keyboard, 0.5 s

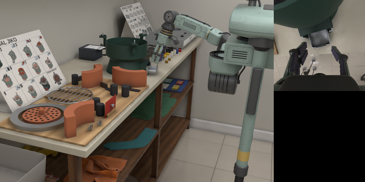R 137 521 1935, -24 97 0, 45 11 89, 76. Base. Camera 606, 1 35 94, 100 -3 0

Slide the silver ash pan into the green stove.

> d20 s5 k14 e35 j7 x62
